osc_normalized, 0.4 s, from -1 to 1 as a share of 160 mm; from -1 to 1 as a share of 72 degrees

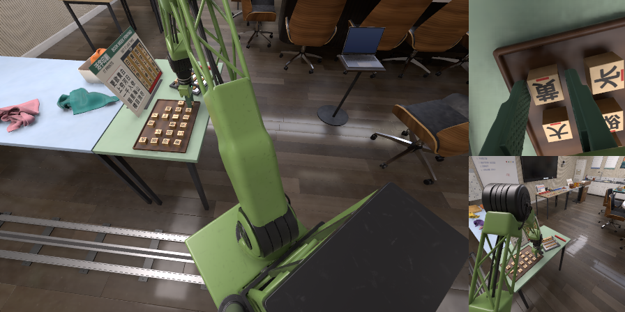R 781 -106 18, 0 0 -100, -78 63 0, 37. Base. Camera -1 154 669, 47 -33 -82, -57 -82 0

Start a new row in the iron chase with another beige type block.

[0.000, 0.000, 0.000, 0.000, 0.000, 0.000, 0.61, 0.000, 0.000, 0.000]
